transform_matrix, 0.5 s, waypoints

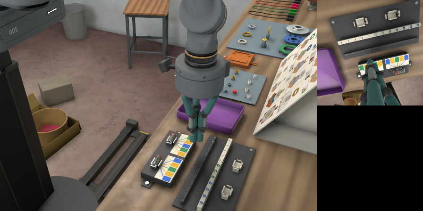R 579 47 862, 2 0 -100, 50 -86 1, 2. Camera 760 -522 1391, -35 72 -60, 90 43 -1
matrix: 0.864 0.503 0.016 0.579 0.504 -0.864 0.001 0.047 0.014 0.007 -1.000 0.862; gripper: 0.002

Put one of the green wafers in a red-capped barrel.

matrix: 0.864 0.504 -0.003 0.523 0.504 -0.864 0.001 0.055 -0.002 -0.003 -1.000 0.862; gripper: 0.000
